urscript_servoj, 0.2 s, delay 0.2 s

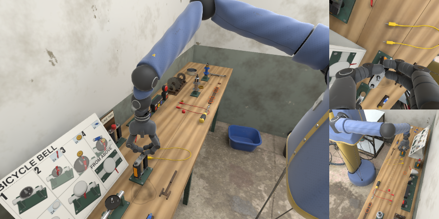R joints 107 7 -121 101 -59 11 -29, 700 96 112, 0 1 -100, -85 -52 0, 0, tips 0 -12 159, 15 6 159, -15 13 161. Torso joints 779. Base. Camera 333 610 736, 39 -75 -54, -88 -47 2
servoj([1.8689, 0.1235, -2.1114, 1.7669, -1.0211, 0.1924, -0.5002])
rq_move(255)
set_thumb([0.000, -0.012, 0.159])
set_index([0.015, 0.006, 0.159])
set_middle([-0.015, 0.013, 0.161])
set_torso([0.779])
set_base([0.000, 0.000, 0.0000])

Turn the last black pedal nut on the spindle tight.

servoj([1.8259, 0.1507, -2.0480, 1.7738, -1.0885, 0.1551, -0.0021])
set_thumb([0.000, -0.011, 0.159])
set_middle([-0.015, 0.012, 0.161])
set_base([0.000, 0.000, -0.0004])
